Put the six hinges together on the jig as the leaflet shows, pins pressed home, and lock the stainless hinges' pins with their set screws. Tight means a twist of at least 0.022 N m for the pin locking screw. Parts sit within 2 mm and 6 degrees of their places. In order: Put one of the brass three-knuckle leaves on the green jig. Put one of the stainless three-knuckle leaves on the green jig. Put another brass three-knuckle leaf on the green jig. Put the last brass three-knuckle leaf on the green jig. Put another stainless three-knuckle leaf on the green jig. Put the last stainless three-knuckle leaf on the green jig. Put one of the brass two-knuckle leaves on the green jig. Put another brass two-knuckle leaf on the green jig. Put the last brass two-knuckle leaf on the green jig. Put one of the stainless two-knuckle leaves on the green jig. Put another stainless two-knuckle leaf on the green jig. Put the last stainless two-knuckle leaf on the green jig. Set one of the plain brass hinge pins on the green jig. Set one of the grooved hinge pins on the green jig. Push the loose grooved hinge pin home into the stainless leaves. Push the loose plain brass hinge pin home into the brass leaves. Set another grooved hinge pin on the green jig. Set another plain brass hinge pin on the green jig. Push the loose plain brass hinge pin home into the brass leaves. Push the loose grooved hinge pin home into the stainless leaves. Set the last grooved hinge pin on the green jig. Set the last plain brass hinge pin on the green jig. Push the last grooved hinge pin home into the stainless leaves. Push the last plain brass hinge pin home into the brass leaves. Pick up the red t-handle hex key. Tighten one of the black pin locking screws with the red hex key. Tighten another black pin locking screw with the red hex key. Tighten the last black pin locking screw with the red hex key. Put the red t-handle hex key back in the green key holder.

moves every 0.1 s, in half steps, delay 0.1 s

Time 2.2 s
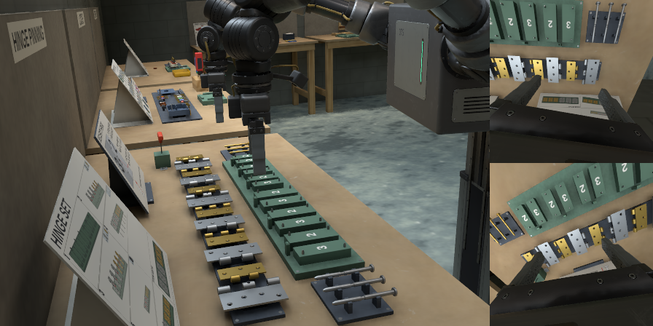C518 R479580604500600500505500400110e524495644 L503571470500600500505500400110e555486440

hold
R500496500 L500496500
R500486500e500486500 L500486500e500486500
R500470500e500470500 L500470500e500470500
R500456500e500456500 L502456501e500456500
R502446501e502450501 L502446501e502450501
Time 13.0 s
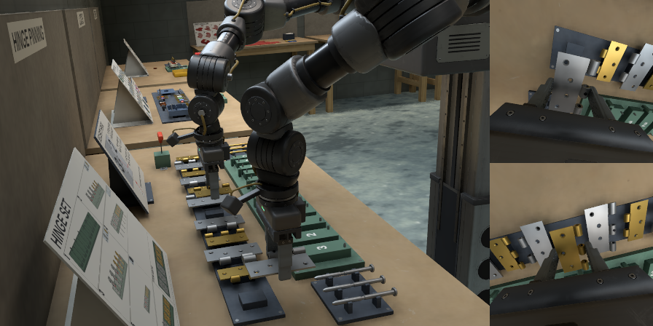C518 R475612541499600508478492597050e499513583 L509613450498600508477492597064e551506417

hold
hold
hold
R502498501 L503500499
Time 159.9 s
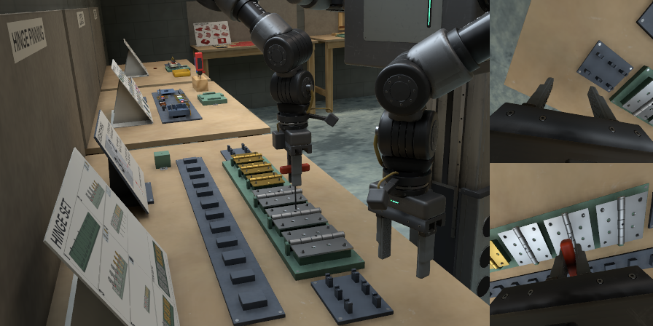C518 R524601520500600500520500402015e487490548 L558605432500600500445500584066e601499408

hold
R500502500500502500500
R500504500
R500508500500502500500
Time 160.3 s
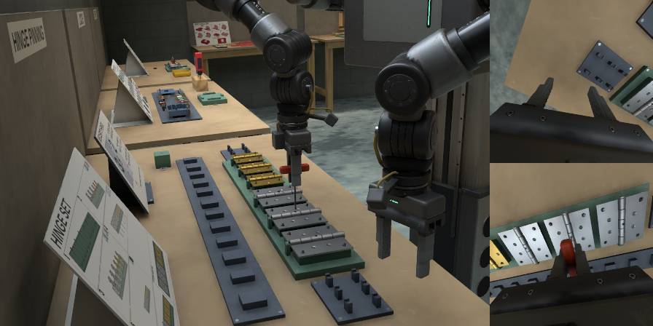C518 R523601520500600500520500402015e487491548 L558605432500600500445500584066e601499408

R500510500500510500500
R500508500500546500500
R500502500500586500500
R500502500500610500500
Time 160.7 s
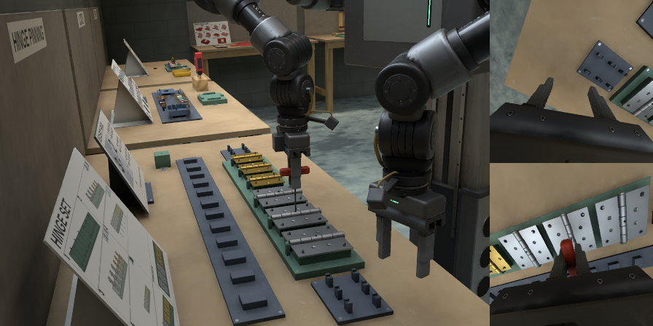C518 R524603520500600500508500400015e487492548 L558605432500600500445500584066e601499408

R500502500500614500500
R500502500500616500500
R500502500500618500500
R500502500500618500500e492518509
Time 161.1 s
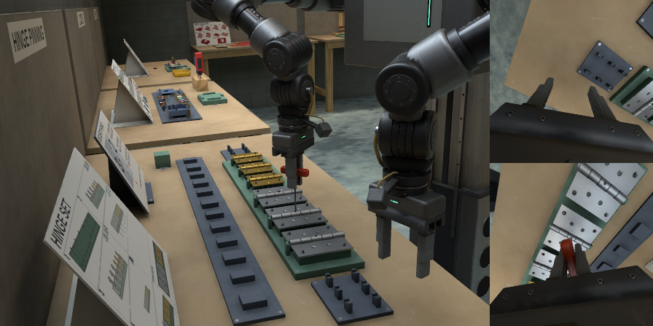C518 R523603520500600500437500422015e485497550 L558605432500600500445500584066e601499408

R500504500500618500500
R500504500500618500500
R499504502499618502500
R499504502500616500500e498516505
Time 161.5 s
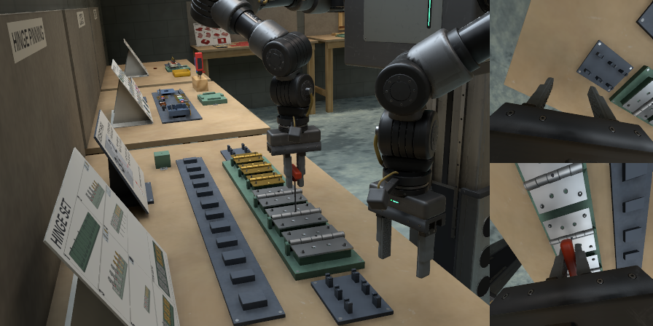C518 R524603520500600500400500492015e484500552 L559605432500600500445500584066e601499408

R499504502500616500500
R499504502500618500500
R499504502500616500500
R499504502500618500500
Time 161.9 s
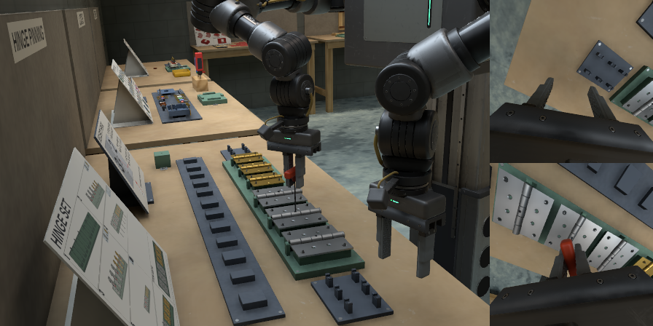C518 R524603520500600500424500565015e483503554 L559605432500600500445500584066e601499408

R499504502500618500500
R499504502500618500500e497516507
R500504500500612500500
R500504500500588500500e501500498
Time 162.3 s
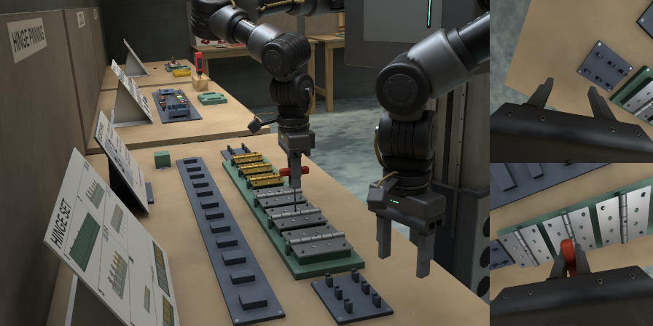C518 R523603520500600500494500600015e482507556 L558605432500600500445500584066e601499408

R500500500500560500500e503486493
R500500500500542500500
R500500500500538500500
R500500500500538500500
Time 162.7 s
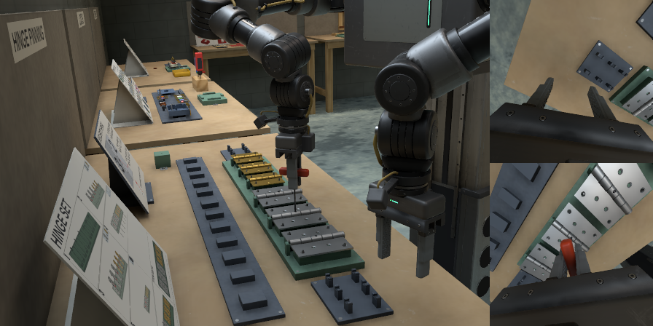C518 R523603520500600500541500591015e482507555 L558605432500600500445500584066e601499408

R500500500500540500500
R500500500500546500500e500502500
R500500500500490500500
hold
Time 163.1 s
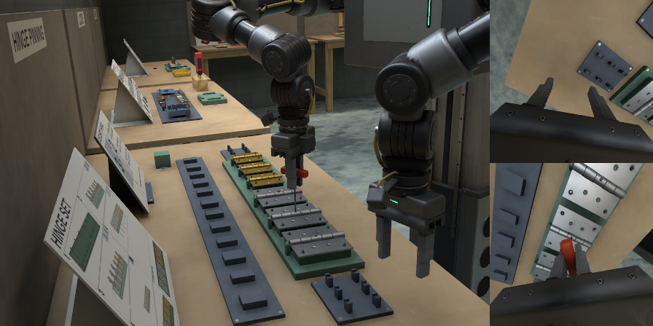C518 R524603520500600500564500576015e482508556 L558605432500600500445500584066e601499408

hold
hold
hold
R500500500498476499500
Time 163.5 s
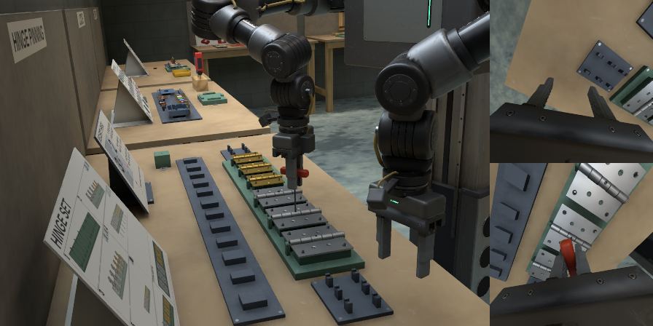C518 R524603520500600500554500584015e482507555 L558605432500600500445500584066e601499408

R498500499498454499500
R498500499500460500500
hold
R500496500
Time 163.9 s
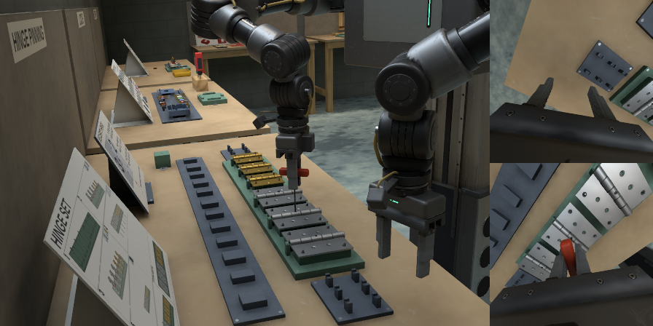C518 R523603520500600500534500594015e482506555 L558605432500600500445500584066e601499408

R500490500
R500486500
R500488500
R499492502500498500500
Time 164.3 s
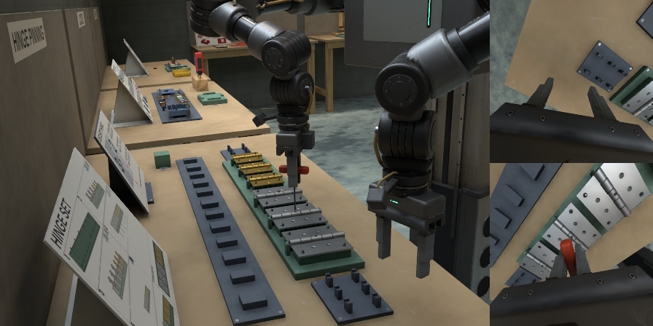C518 R523601520500600500534500594015e482505555 L558605432500600500445500584066e601499408

hold
hold
hold
R500500504500484500500
R498500510500466500500
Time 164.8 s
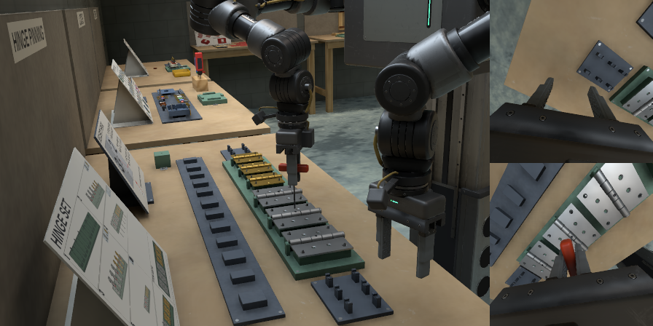C518 R523601520500600500533500594015e482504555 L558605432500600500445500584066e601499408

R496500520500436500500
R494498528500410500500
R493498532500394500500
R492498534500390500500e487482520
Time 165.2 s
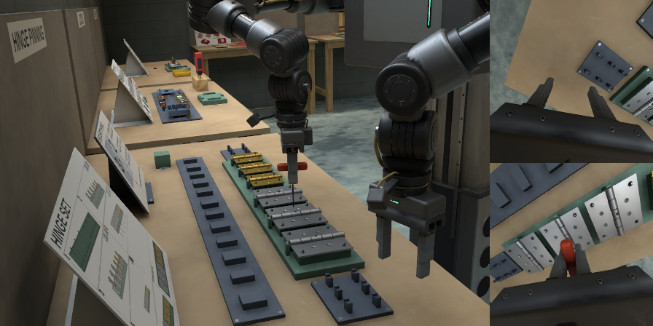C518 R523601524500600500494500600015e481503557 L558605432500600500445500584066e601499408

R491498535500388500500e489482521
R494498534500390500500e487482520
R494498534500388500500e489486521
R492498534500388500500e489486521
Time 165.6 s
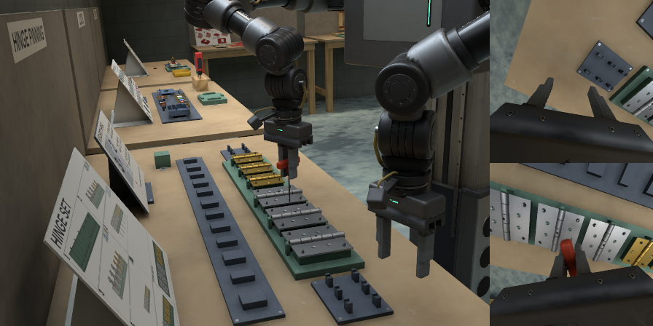C518 R521600530500600500426500568015e479500561 L558605432500600500445500584066e601499408

R492498534500386500500
R492498534500386500500
R492498534500386500500
R492498534500388500500
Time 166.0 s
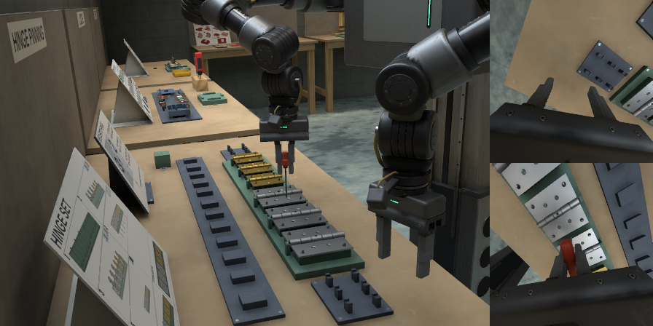C518 R519600537500600500400500496015e476498566 L558605432500600500445500584066e601499408

R494498534500388500500e490490522
R492498534500388500500
R492498534500386500500
R492498534502386501500
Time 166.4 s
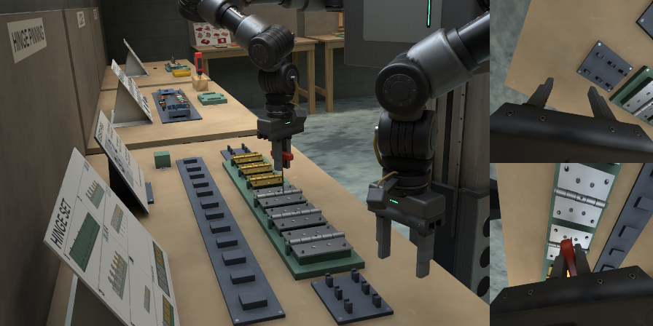C518 R518600544500600499431500428015e474497571 L558605432500600500445500584066e601499408

R494498534502390501500
R493498532500396500500e491498526
R496500524500420500500e493498521
R497500516500444500500e496498514
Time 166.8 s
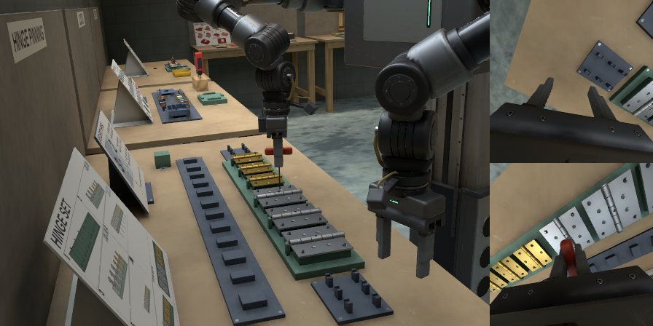C518 R516599550500600500499500400015e472497577 L558605432500600500445500584066e601499408

R499500508500470500500e498498505
R498500504
hold
hold
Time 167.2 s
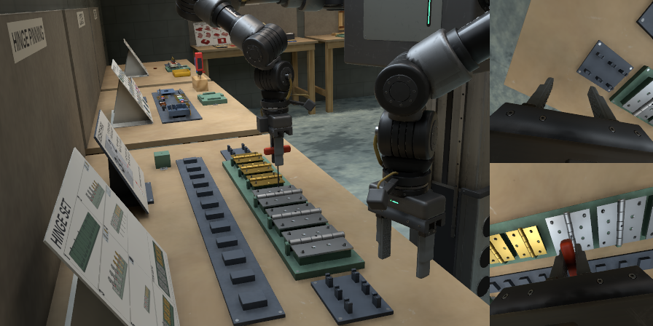C518 R516599552500600500525500403015e472496579 L558605432500600500445500584066e601499408

hold
R500502500
R498506499
R498506499500498500500
R498506499500494500500
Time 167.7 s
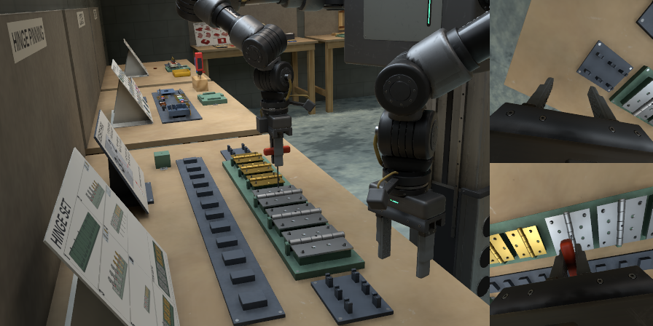C518 R515600552500600500525500403015e472497579 L558605432500600500445500584066e601499408

R500506500500492500500
R500508500500492500500
R500510500
R500510500500504500500
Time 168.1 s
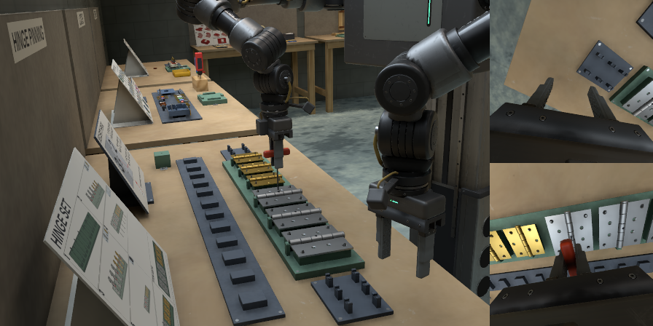C518 R515602552500600500530500405015e472498579 L558605432500600500445500584066e601499408

R500508500500542500500
R500504500500584500500
R500504500500610500500e501502498
R501504498500614500500
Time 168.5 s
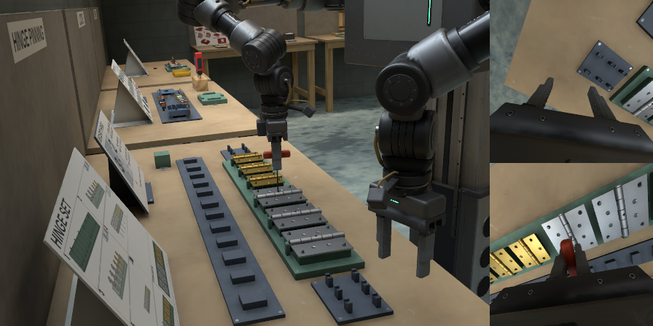C518 R515602552500600500494500400015e472499579 L559605432500600500445500584066e601499408

R501504498498614499500
R501504498498614499500
R500504500498614499500
R500504500500616500500e498502499
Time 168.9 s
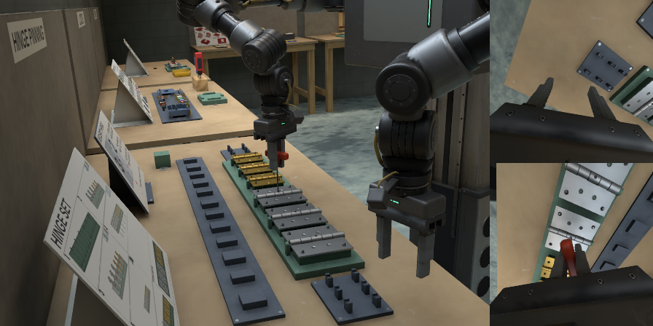C518 R515602552500600500426500433015e471500579 L558605432500600500445500584066e601499408

R501504498500616500500
R501504498500616500500
R501504498498614499500
R498504499499616502500e498502499
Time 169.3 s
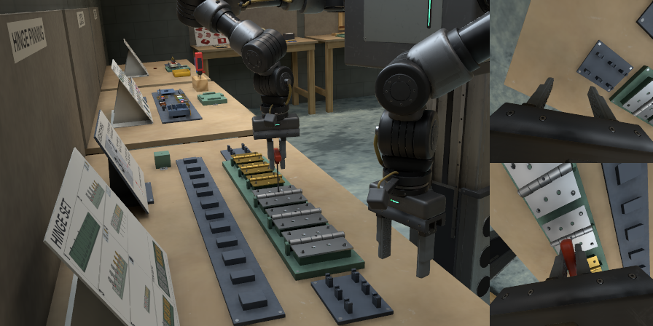C518 R515602552501600501400500505015e472500579 L559605432500600500445500584066e601499408

R498504499499616502500
R498504499499614502500
R498504499499614502500e497506503
R498504499500614500500
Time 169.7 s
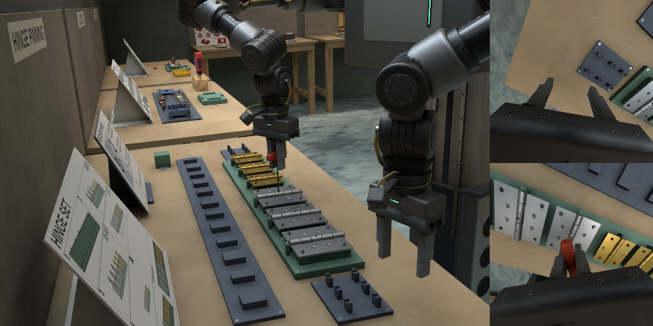C518 R516602552500600500433500574015e471500580 L559605432500600500445500584066e601499408

R496504498500614500500e500500500
R498504499499614502500
R498504499499616502500
R497504501499616502500
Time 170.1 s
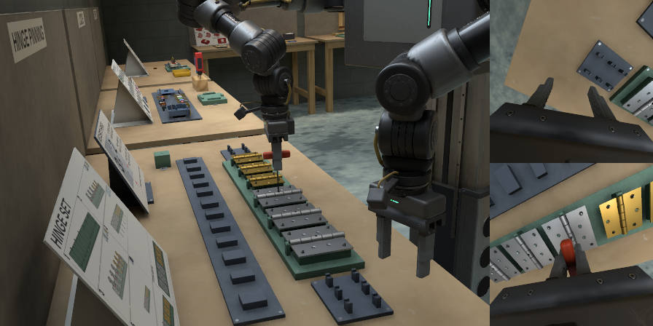C518 R515603552500600500504500600015e471500580 L559605432500600500445500584066e601499408

R497504501500614500500e498502504
R498504499500614500500
R498504499500614500500
R498504499499616502500
